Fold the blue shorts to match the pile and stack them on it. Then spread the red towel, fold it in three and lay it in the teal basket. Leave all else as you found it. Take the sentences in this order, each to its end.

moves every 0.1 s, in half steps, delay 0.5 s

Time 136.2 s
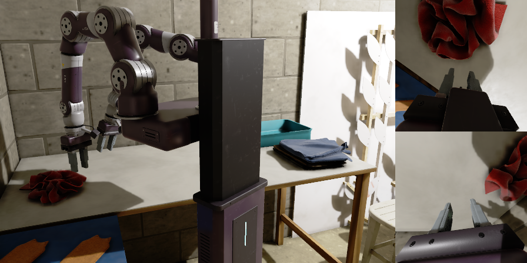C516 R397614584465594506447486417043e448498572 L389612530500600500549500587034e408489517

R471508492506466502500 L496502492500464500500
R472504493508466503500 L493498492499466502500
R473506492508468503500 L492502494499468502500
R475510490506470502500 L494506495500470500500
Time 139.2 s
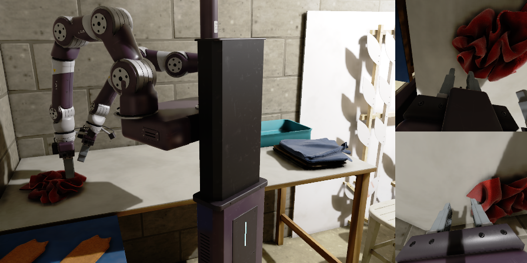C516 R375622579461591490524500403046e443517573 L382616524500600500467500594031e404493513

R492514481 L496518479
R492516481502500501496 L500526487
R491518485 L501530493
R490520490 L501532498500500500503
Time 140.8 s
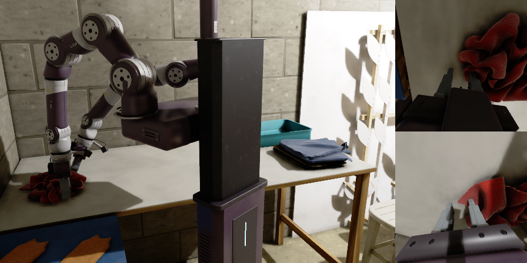C516 R368634571461592490525500403036e442536567 L380632517500600500467500594041e397507510

L515494504
L521494506500500503500
L523496506
L525500504
L523504503
L518508504
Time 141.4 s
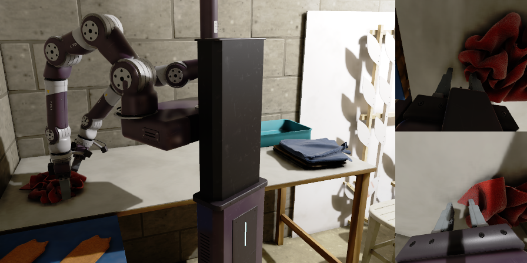C516 R368634571461591490525500403036e442535567 L381632517500600500467500594041e397507511

L512512504
L505512504
L499508504
L494504508
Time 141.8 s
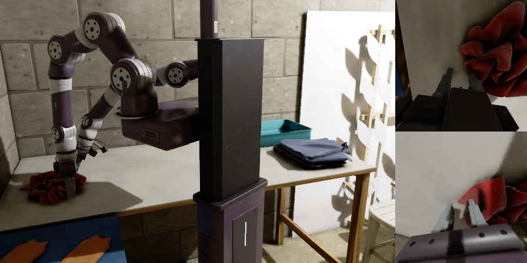C516 R368634571461591490525500403036e442535567 L385632518499600500467500594041e400507512

L488500509
L485498509
L484498508
L483498505500500500500
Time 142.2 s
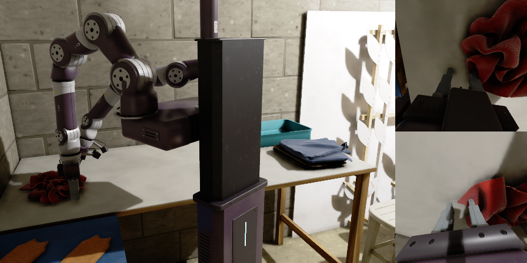C516 R368634571461591490525500403036e442535567 L387635519499600500467500594041e400509513

L486500502
hold
hold
hold
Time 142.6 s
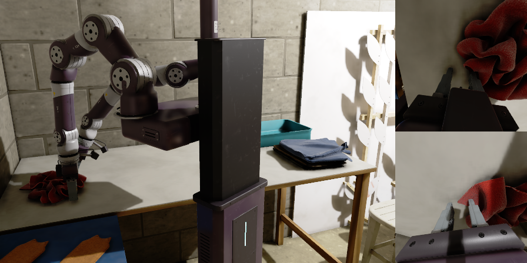C516 R368634571461591490525500403036e442535567 L384635521499600500467500594041e399510514

hold
hold
hold
L500500500
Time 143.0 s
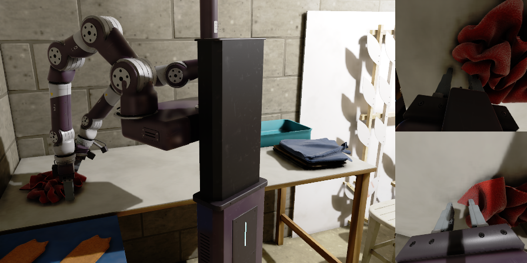C516 R368634571461591490525500403036e442535567 L381635521500600500467500594041e398510514

hold
L503500500
hold
L506500499
L510500500
L513498500
L516498500
L518500499
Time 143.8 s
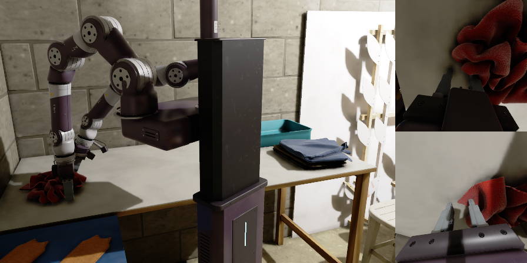C516 R368634571461591490525500403036e442535567 L381636521499600500467500594041e398511514

L520500500
L523500500
L523500500
L523498500
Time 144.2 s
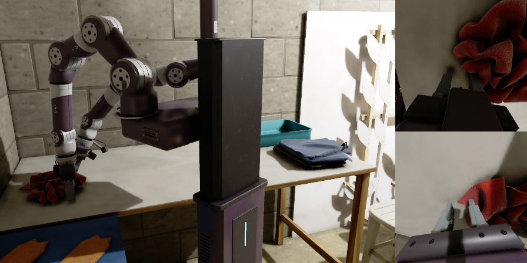C516 R368634571461591490525500403036e442535567 L383636521499600500467500594041e398511514

L521500499
L518500499
L518498499
L516500500
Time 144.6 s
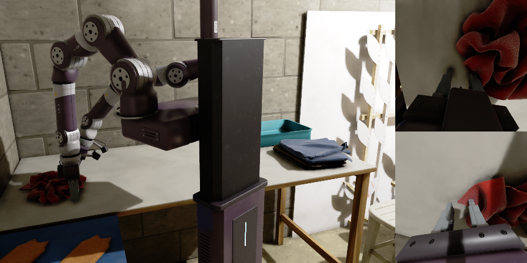C516 R368634571461591490525500403036e442535567 L387636521499600500467500594041e400510515

L513500500
hold
hold
hold
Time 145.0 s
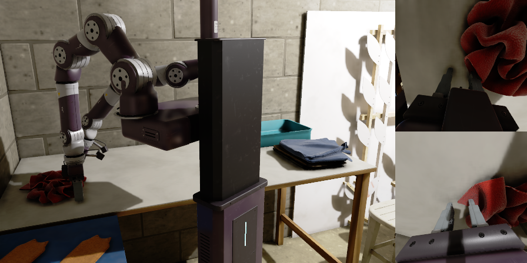C516 R368634571461591490525500403036e442536567 L390636521499600500467500594041e402510515

L503492500500500497500
L503486500
L497480500
L492478501
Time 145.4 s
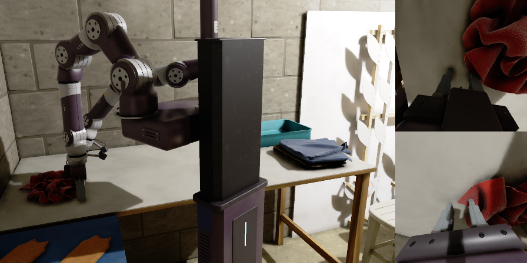C516 R368634571461591490525500403036e442536567 L392636521499600500467500594041e403510516

L485482503
L480490502
L479498504
L482506504
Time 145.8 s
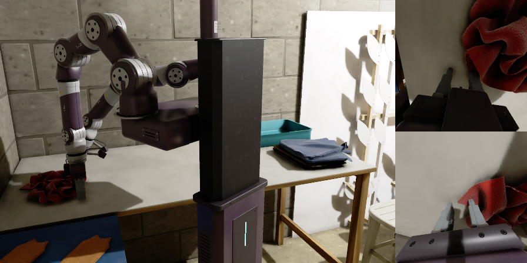C516 R368634571461591490525500403036e442536567 L391634521501600500467500594041e402508516

L490510503
L496512502
L500512500
L503510500
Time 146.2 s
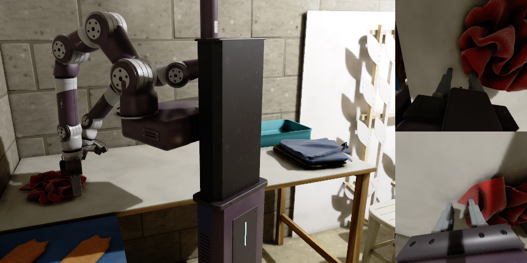C516 R368634571461591490525500403036e442535567 L387632522501600500467500594041e401506515

L503506500
hold
hold
hold
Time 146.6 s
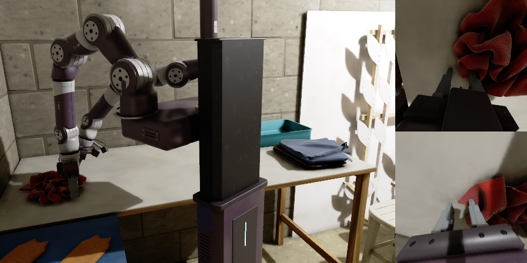C516 R368634571461591490525500403036e442535567 L385634522501600500467500594041e399509515

R503500500
R503502500
R501502498 L503502500
R500502500
R500502500
R500502500
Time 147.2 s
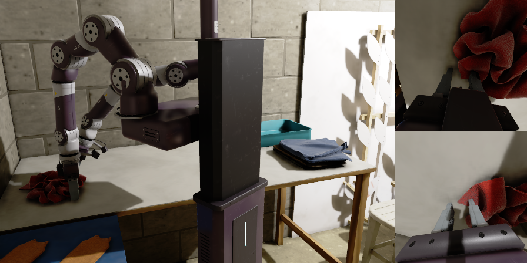C516 R368634571461591490525500403036e442536567 L385635522500600500467500594041e399510515

R501502498
R501502498
R500502500
R500502500
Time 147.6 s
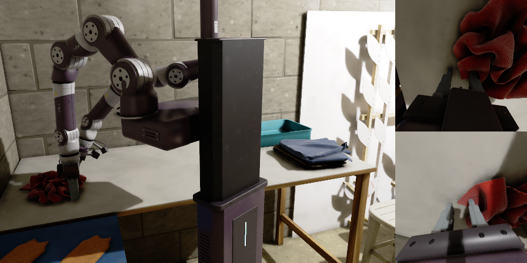C516 R367635571461591490525500403036e443538567 L385635522500600500467500594041e399510515

hold
hold
L503502500
R503502500
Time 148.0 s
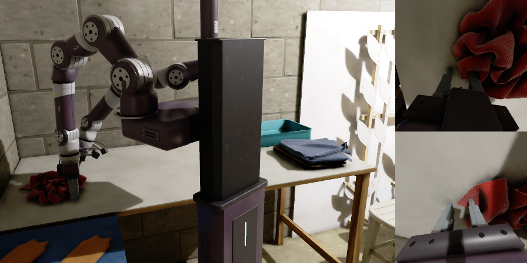C516 R367636570461591490525500403036e443539567 L385635522500600500467500594041e399510515

R503504500
hold
R503504500500500500494 L503504500500500500493
hold
L504502498
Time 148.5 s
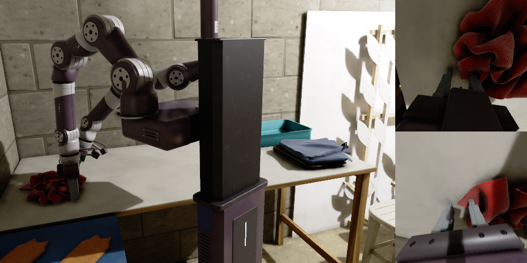C516 R367636571461591490525500403036e443540567 L385635522500600500467500594041e399510515

hold
R503504500502500501495 L504502498498500499494
hold
R503504500500500500494 L504504498498500499492
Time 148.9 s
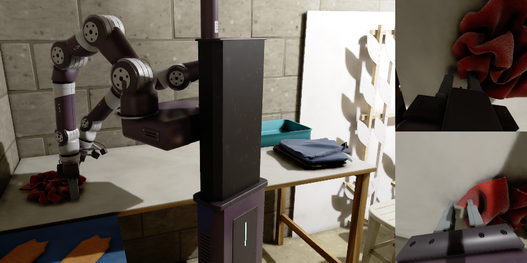C516 R367636570461591489525500403030e443540567 L385635522500600501467499594034e399510515

hold
hold
L504502498
hold
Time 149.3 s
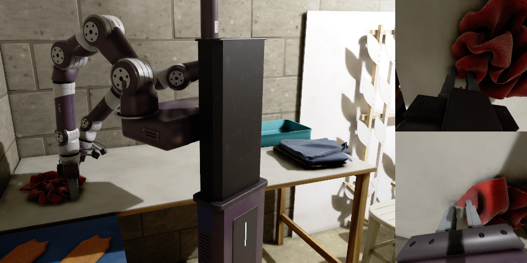C516 R367636570460591490525500403025e443540567 L385635522500600500467500594028e399510515

L504504498
hold
hold
hold
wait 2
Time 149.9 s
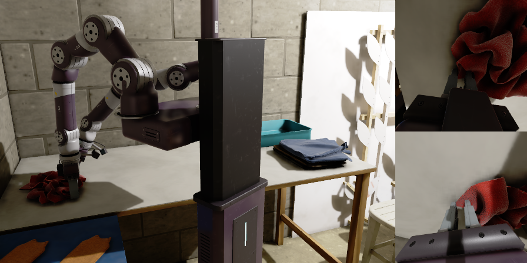C516 R366636570461591489525500403019e443540567 L385635522500600500467500594020e399510515

hold
L504502498
hold
hold
L504504498
hold
R503506500
hold
hold
R504504501
hold
R503506500
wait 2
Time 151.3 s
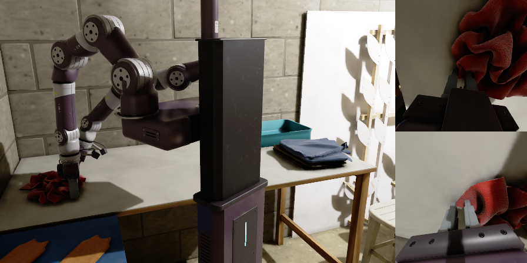C516 R366636570461591489525500403019e443541567 L385635522500600500467500594020e399510515

R504504501
hold
R503506500
R503506500502500501493 L504502498500500497493
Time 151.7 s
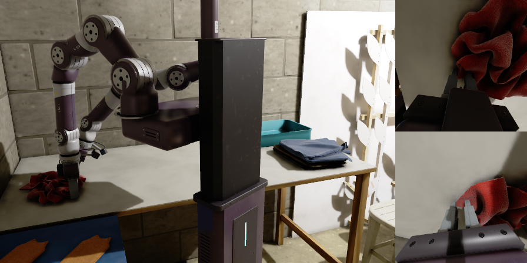C516 R366636570460591489525500403019e443541567 L385635522500600500467500594020e399510515

hold
R504504501 L504504498
R504504501501500498500
R504506501501500498494 L504504498500500500493
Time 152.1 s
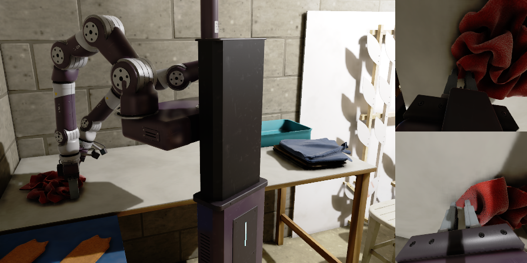C516 R366636570460591489525500403020e443540567 L385635522500600500467500594020e399510515

R504506501500500500494 L504504498500500500493
R506506499500500500495
L504502498498498499500
hold
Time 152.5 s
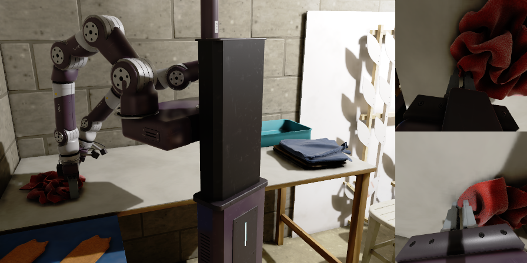C516 R366636570460591490525500403013e443540567 L385635522501600500467500594014e399510515

L506504499
hold
R506506499
hold
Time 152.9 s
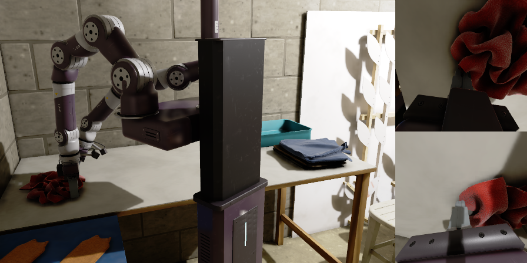C516 R366636571460591490525500403000e443540567 L385635522500600501467500594005e399510515

hold
hold
hold
hold
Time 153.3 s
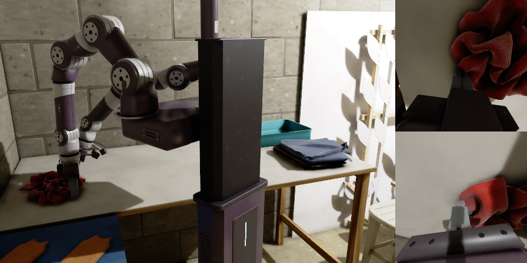C516 R366636571460591490525500403000e443540567 L385635522500600500466500594005e399510515

hold
hold
L504502498
hold
L504504498
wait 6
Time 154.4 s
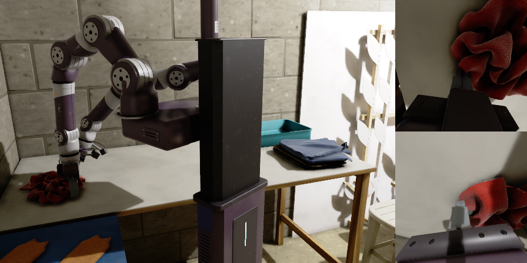C516 R366636571460591490525500403000e443540567 L385635522500600500466500594005e399510515

hold
hold
hold
hold
hold
hold
hold
hold
L504502498
hold
hold
L504504498
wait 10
L504502498
hold
hold
L504504498
hold
hold
hold
hold
hold
R507506501
R512504501
R516506502
R519506505
R525508507
R529510508
